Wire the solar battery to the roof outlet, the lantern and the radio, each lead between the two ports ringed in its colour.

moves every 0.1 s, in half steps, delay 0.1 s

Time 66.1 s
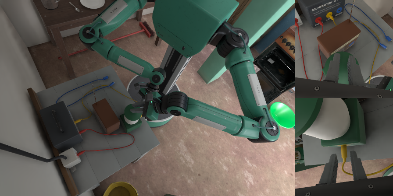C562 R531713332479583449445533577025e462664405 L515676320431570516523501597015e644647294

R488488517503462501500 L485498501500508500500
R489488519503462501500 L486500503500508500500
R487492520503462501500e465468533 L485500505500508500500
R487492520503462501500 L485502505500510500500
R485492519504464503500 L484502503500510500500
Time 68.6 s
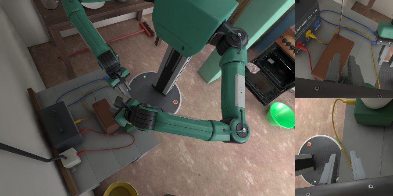C562 R509707357546587482438517423025e434640444 L494680321446570546563498577015e615654294

R480498519496462502500e500510504 L488502503498510501500
R480500519496464500500e501510502 L488502503498508501500
R479500517496462500500 L489502505500508500500e477498502
R479500517496462502500 L488502503500508500500
R479500517496462502500 L488502503498508501500
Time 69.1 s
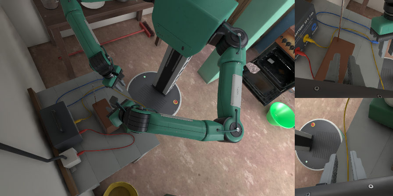C562 R503707361550587495466514407025e433642445 L490682322449570550569499572015e611654294

R477500518497464499500 L491504504500508500500
R477500516497464499500 L491502504500510500500
R477500516496462500500 L490502503498510501500
R478500515496462500500 L490500503498508501500
R478502515496462500500 L491500504500508500500
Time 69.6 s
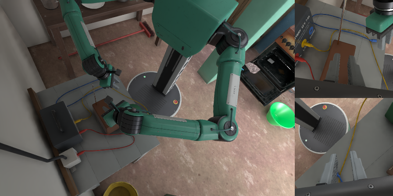C562 R496707366549586512505510401025e434643444 L487683322454571554576500565015e604654296

R476502514497464499500 L491502504500508500500
R476500514497464499500 L491502504498508501500
R478500513495466498500 L493502504498508501500
R488500508497478499500
R497500504
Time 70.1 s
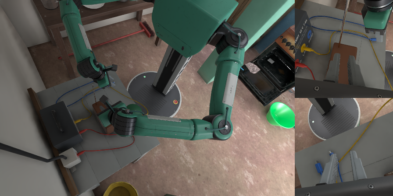C562 R490708369545586523536506407025e434644443 L484684323458571557580500560015e600655297

hold
hold
hold
hold
R504498503 L500500500
L502500499
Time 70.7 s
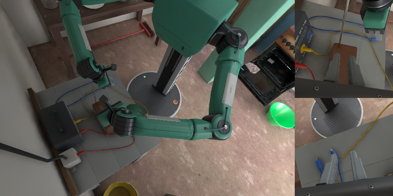C562 R489708369544586525539507408025e435644442 L484684323458571557580500560015e600655297

hold
hold
hold
R490502507497484499500e502498495 L497500504500504500500
R480506514496468497500e503494488 L493502504501508502500
R477508516496462497500e504502489 L489504505501510502500
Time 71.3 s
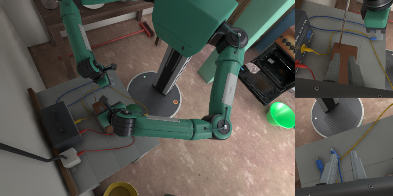C562 R488709370542586527546505412025e435643442 L483684323459571558582500558015e598655297

R478510515496462497500e505510491 L488506503500512500500
R483520515496466495500e505510491 L486506507500516500500
R489532519496470497500 L484508508500518500500
R499536516497480499500 L484506508500516500500
R506532513497492499500 L490504507499512498500
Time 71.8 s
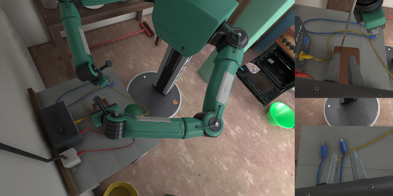C562 R483714374535586536571501429025e435645441 L479686324466570563588500547015e590656300

R507520510 L497502504
L501498502500502500500
hold
hold
hold
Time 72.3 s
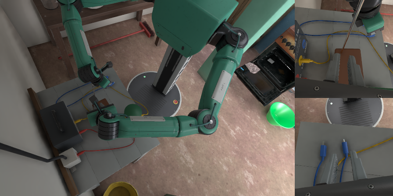C562 R483719376534586537573500432025e435648441 L478687324471570565591500542015e586655302

hold
R509514505500498500500
R514532511
R519542515
R517544516
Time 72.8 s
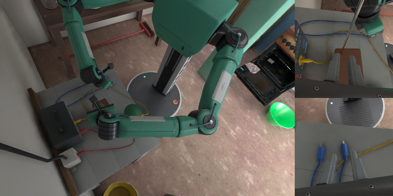C562 R485724377534586537574500432025e436650441 L478687324471571564591500542015e586655302

R513536514
R512524510
R507512505
hold
hold
